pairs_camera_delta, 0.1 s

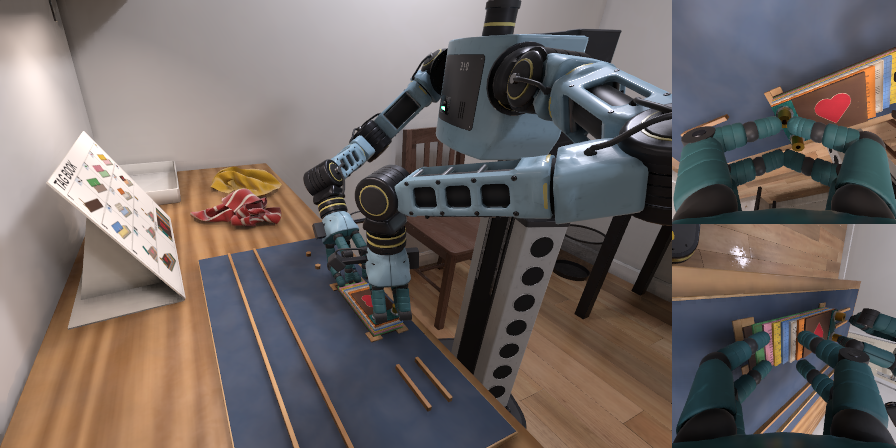R 34 106 702, 28 93 -26, 32 -34 -88, 28, tips 18 -22 131, 19 22 131, -19 22 131, -19 -22 131. L 89 153 592, 9 90 43, -1 -43 90, 4, tips 19 10 108, 19 -10 108, -19 -6 107, -19 5 107. Base. Camera 440, 2 -90 -43

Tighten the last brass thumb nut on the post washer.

R: position x=+1 y=+3 z=+0 rotation rx=-0.3 ry=+0.1 rz=-0.2 grip=+3 thumb thumb_x=+0 thumb_y=-3 thumb_z=+1 index index_x=+0 index_y=+0 index_z=+0 middle middle_x=+0 middle_y=+0 middle_z=+0 ring ring_x=+0 ring_y=-3 ring_z=+1 | L: position x=-3 y=+6 z=-9 rotation rx=-0.8 ry=+32.6 rz=+15.2 grip=-4 thumb thumb_x=+0 thumb_y=-6 thumb_z=-4 index index_x=+0 index_y=+10 index_z=-7 middle middle_x=+0 middle_y=+6 middle_z=-4 ring ring_x=+0 ring_y=-7 ring_z=-5 | base forward=+0 left=+0 turn_left=+0.0
